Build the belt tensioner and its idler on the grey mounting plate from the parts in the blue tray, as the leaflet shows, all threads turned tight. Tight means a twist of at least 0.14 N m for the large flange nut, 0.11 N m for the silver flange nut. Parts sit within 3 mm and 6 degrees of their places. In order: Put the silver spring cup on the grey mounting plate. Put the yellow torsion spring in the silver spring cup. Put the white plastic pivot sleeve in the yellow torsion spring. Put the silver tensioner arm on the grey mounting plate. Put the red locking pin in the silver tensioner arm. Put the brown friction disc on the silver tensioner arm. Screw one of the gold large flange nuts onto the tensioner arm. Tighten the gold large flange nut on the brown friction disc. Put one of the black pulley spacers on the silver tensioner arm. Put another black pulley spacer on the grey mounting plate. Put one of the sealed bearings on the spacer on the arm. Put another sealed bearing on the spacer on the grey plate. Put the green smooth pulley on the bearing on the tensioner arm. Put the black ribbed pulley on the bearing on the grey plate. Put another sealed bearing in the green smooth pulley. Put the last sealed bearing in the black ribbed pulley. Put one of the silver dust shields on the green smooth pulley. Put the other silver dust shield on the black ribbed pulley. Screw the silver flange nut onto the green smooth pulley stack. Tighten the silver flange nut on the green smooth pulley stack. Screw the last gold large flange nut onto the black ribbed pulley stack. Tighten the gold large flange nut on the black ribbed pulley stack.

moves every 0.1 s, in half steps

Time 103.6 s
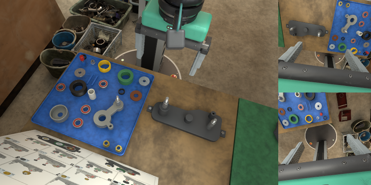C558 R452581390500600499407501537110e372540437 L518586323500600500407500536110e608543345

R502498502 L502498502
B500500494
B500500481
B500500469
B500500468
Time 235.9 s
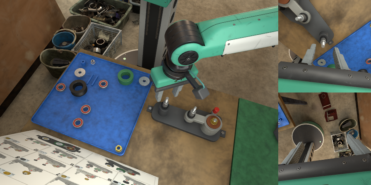C558 R391580424500600499411501545110e359564503 L525628328500600501406500466045e616555342

L430478538500496500500
L409500547500494500500
L402520554500494500500
L402528552500494500500e387492466
L406538553500492500500e383496472
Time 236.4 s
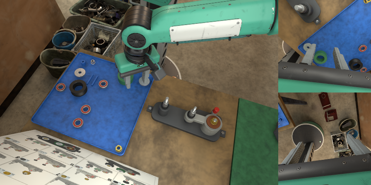C558 R391581424500600499411501545110e359564503 L501631340501600500408501461045e592550335

L409542551500492502500
L411548550500492502500
L413550548500494502500
L421554544500494502500
L432554536500494502500e410528498
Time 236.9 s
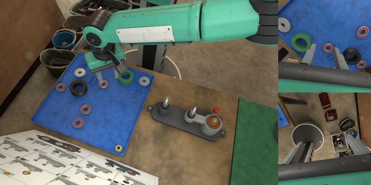C558 R391581424500600499411501545110e359564503 L478645353501600500411501455045e563554330

L458546523500494502500
L481532512500494502500
L497516503
L502504500
L502500500
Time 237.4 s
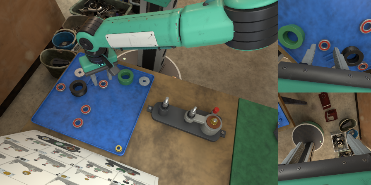C558 R391581424500600499410501545110e359564503 L473651355500600500412500452045e555558330

hold
hold
L502506500
L504516501
L504524501
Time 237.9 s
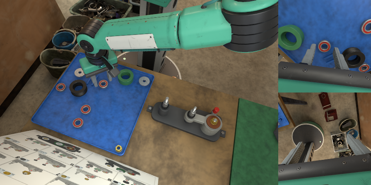C558 R391581424501600499411501545110e359564503 L473653355500600500412500453045e554559330

L502526500
L502522502
L503514503
L504506501
hold
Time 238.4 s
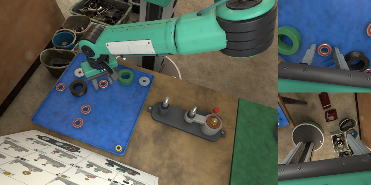C558 R391581424500600499411501545110e359564503 L473658355500600500412500453045e553562330

hold
L502498500500500500460
L502498500500500500460
L502498500500500500460
L502498500500500500490
L502498500500500500490
L502498502500500500490
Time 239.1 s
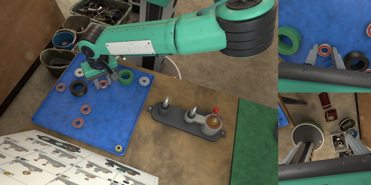C558 R391581424501600499411501545110e359564503 L473658355500600500412500453034e553562330

hold
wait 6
L504498499
hold
hold
hold
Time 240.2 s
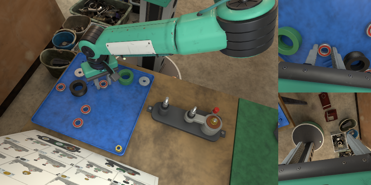C558 R391581424500600499411501545110e359564503 L473658355500600500412500453034e553562330

L502484500
L506466499
L525444491
L548432480e561458501
L571430469500498500500e583458504
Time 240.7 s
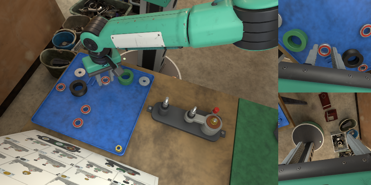C558 R391581424501600499411501545110e359564503 L478647353500600500412500453034e561556330

L584438463e597466507
L589446460500498500500e604478511
L591450459e605482515
L594456457e608490520
L596458456500498498500e605494525
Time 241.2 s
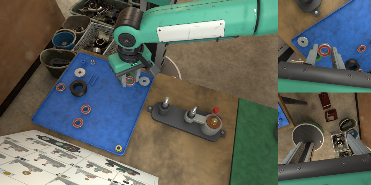C558 R391581424501600499411501545110e359564503 L501633342499600500413499451034e589550334

L596462456e600498530
L596464456498498500500
L598468456
L598472456500498498500
L598478454500496498500e585518543
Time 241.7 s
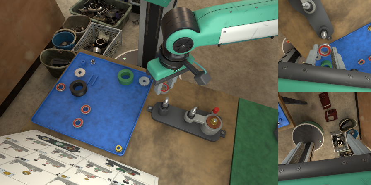C558 R391581424501600499411501545110e359564503 L526624330500600500413500450034e617552344

L598484454e576522544
L591494459e569526542
L580508465e554526535
L553518475498498500500
L525520487
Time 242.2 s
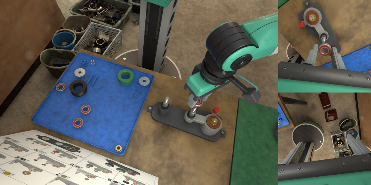C558 R391580424500600499411501545110e359564503 L547625320499600500414499448034e633558354

L509514498
hold
hold
hold
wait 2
L500498502
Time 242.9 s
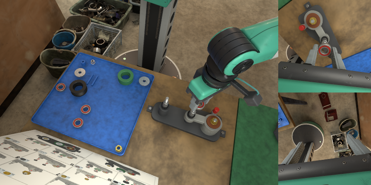C558 R391581424500600499410501545110e359564503 L548627320500600499414500448034e634559354

L498498502
hold
hold
hold
L502510502
L501522504502500498500
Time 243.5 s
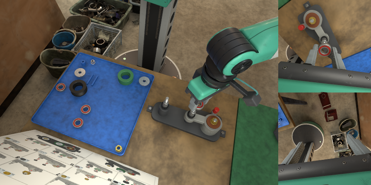C558 R391581424500600499411501545110e359564503 L548627320500600499414500448034e634559354

L501534504
L500540502
L502538500
L502530500
L502526502
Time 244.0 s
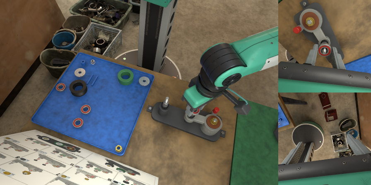C558 R391581424500600499411501545110e359564503 L548637320501600501414501448034e632562352

L502526502
L500526502e495498495
L500518500
L500506500
hold
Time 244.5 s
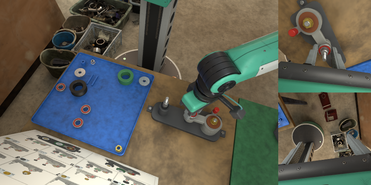C558 R391581424500600499411501545110e359564503 L548642320501600501414501448034e631563351

hold
L500500502500500500510
hold
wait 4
L502498500
L502496500
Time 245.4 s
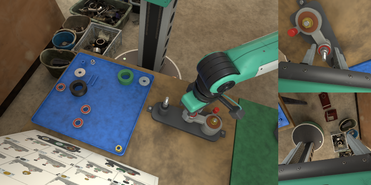C558 R391581424500600499411501545110e359564503 L548643320501600501414501448044e631563351

L502482502
L502464502
L502442502
L495428503
L470434506
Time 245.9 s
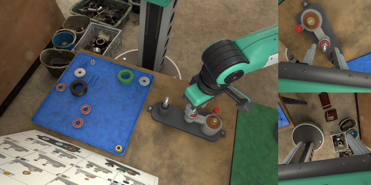C558 R391581424500600499411501545110e359564503 L547630320500600501414501448044e631559352

L441452507
L412476509500500500500e424460454
L393492511e405458448
L386504514
L388510514
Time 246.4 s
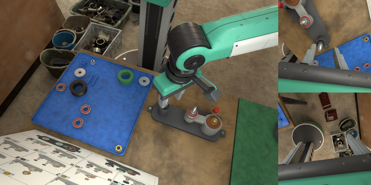C558 R391581424500600499411501545110e359564503 L524626322501600500414501448044e613551342

L391516512
L391520512e389492463
L391524512
L391526512
L393530513
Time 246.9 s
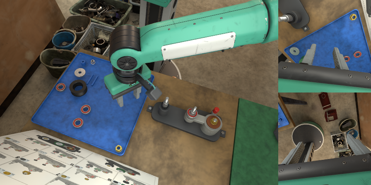C558 R391581424500600499411501545110e359564503 L495632325501600500415501448044e583550332

L393534511
L395540509e389524492
L399544510e394528497
L412550509e403534501
L426552508
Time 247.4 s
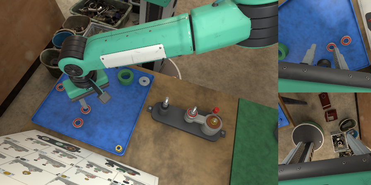C558 R391581424500600499411501545110e359564503 L467643328501600500414501448044e555557331

L454546504
L481534502
L498516500
L502504500500500502500
hold
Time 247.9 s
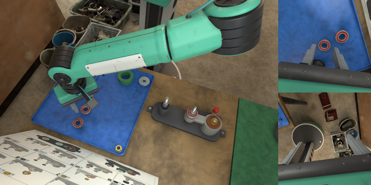C558 R391581424500600499410501545110e359564503 L461651328500600500414501448044e547562331

hold
hold
hold
L506498499
hold
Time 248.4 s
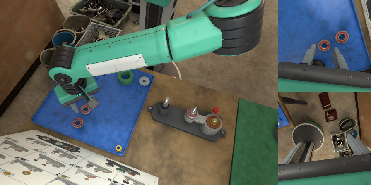C558 R391581424501600499411501545110e359564503 L461651328500600500414500448044e548562331

hold
hold
L504506501
L504516501
L504524501
L503526503
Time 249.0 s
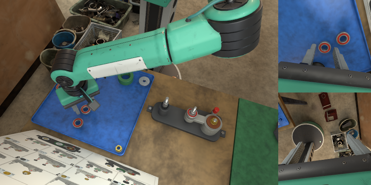C558 R391581424500600499411501545110e359564503 L461654328500600500414500448044e548564331

L502522502
L502514500
hold
hold
L502498502500500502460
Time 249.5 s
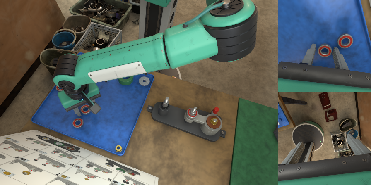C558 R391581424500600499411501545110e359564503 L461657328500600500414500448044e547566331

L502498502500500500460
L502498500500500500463
hold
hold
hold
L504486501
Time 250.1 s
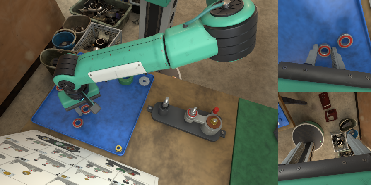C558 R391581424501600499411501545110e359564503 L461657328500600500414500448033e547566330

L506470501
L520456500
L543450501
L567446501e562460497
L584444498
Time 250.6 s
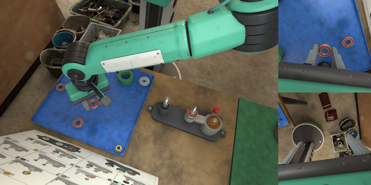C558 R391581424501600499411501545110e359564503 L471645328500600500414500448033e557559330

L595446499
L597448499
L598452501
L598456499
L598458499e596478521
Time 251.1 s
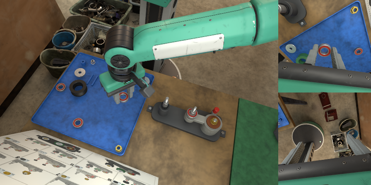C558 R391581424501600499411501545110e359564503 L496633328499600500414500448033e583552332

L601460498
L602462500
L602468500
L597478499
L584488498e575508533
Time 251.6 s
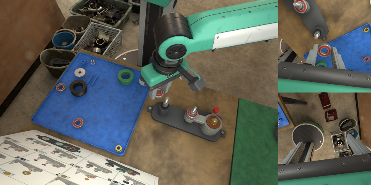C558 R391581424501600499411501545110e359564503 L522625327499600500415500448033e610551341

L557502500498500498500
L531510501
L512510501
L504502501
hold
hold
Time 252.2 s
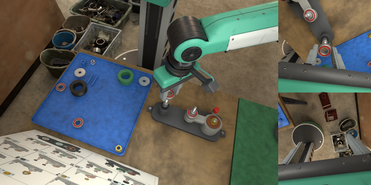C558 R391581424500600499411501545110e359564503 L527627327500600500414500448033e617552344

hold
L502498500
L502504500
L502514500
L502528500
L502538500
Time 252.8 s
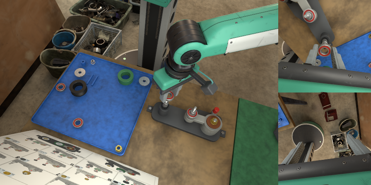C558 R391581424500600499411501545110e359564503 L528630327500600500414500448033e617553343

L502540500
L502532500
L502526502
L502528502
L502528500
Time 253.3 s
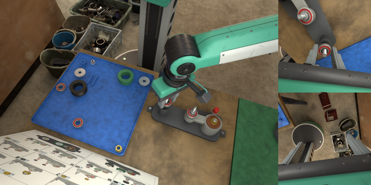C558 R391581424500600499411501545110e359564503 L527639327500600500414500448033e616557342

L502522500502500500500
L504512501e495500497
L504504501
hold
hold
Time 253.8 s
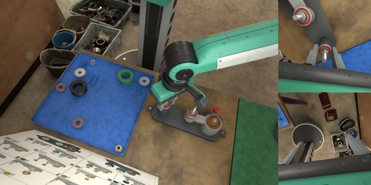C558 R391581424500600499411501545110e359564503 L527642327500600501414500448033e615558341

hold
L504500501498500500510
hold
L502500500500500500500
hold
hold
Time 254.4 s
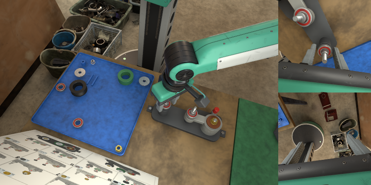C558 R391581424500600499411501545110e359564503 L528643327500600500415500448043e615558341

hold
hold
L502498502
L499498504
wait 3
L502482500
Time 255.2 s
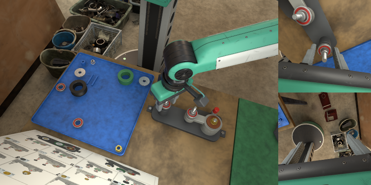C558 R391581424500600499411501545110e359564503 L527643327500600500414500448043e615558341

L502462500
L502438502
L498424508500500500526
L480432524e487464503
L459454546
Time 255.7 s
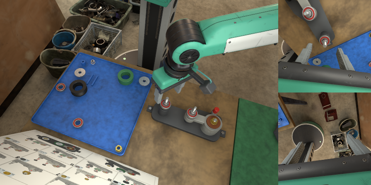C558 R391581424500600499411501545110e359564503 L526628329500600500415500448070e616552343

L438484566
L427508578
L426528582e409488467
L429540580e403494468
L432550577e398504469
